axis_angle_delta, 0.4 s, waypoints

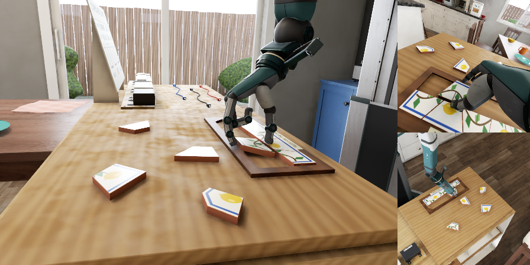R 495 212 42, 1 40 -92, 99 -12 -4, 35, tips 15 11 124, 15 80 125, 7 43 67. Camera 726 674 203, -26 -92 -29, -96 26 3

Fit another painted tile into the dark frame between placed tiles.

position: -0.1 0.0 0.0; gripper: 4.1; thumb: 0.0 -0.3 0.0; index: 0.0 0.6 0.0; middle: 0.0 0.0 0.6
